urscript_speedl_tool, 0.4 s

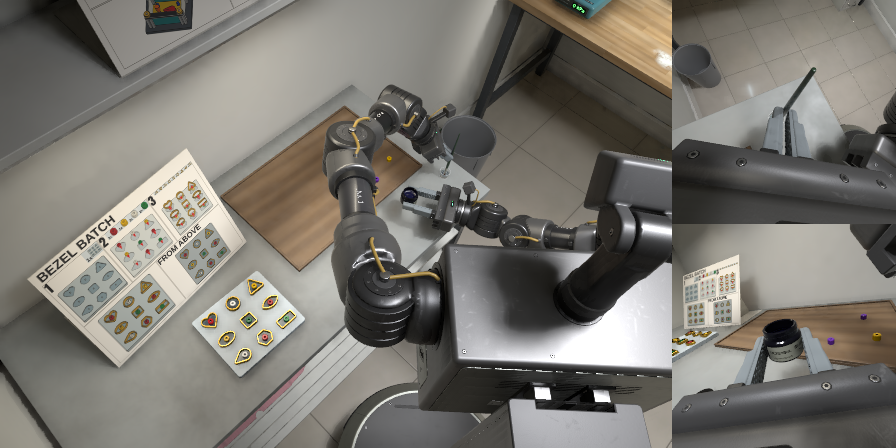R 239 1179 795, -96 0 30, 30 0 96, 42. L 347 1165 927, 64 76 9, 14 0 -99, 5. Base. Camera 1267, 4 86 52, 100 -4 0

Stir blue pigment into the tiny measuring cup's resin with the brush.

speedl(in_tool([0.000, 0.000, 0.000, 0.00, 0.00, 0.00]), a=5) # right
rq_move(179) # right
speedl(in_tool([-0.015, -0.007, -0.012, 0.00, 0.00, 0.00]), a=5) # left
rq_move(255) # left
set_base([0.000, 0.000, 0.000])
